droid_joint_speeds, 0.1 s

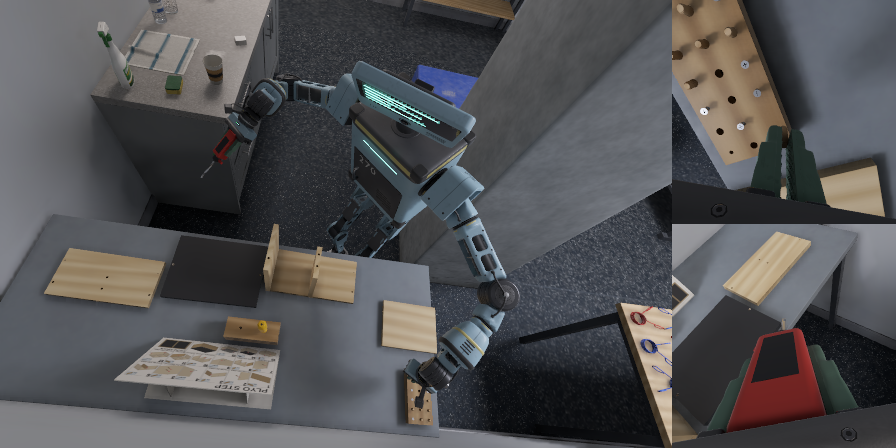R joints 37 66 -7 126 51 -77 37, 493 -397 1122, 76 0 -65, 0 -100 0, 42. L joints 51 76 -56 75 82 -71 10, 386 623 853, -1 2 -100, 24 -97 -2, 6. Torso joints 493. Base. Camera 788 387 2058, -41 -29 -87, -77 62 15

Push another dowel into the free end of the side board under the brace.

[0.00, 0.00, 0.00, 0.00, 0.00, 0.00, 0.00, 0.71, -0.11, 0.10, -0.02, 0.86, -0.22, 0.01, 0.82, 1.00, 0.000, 0.000, 0.000, 0.00]
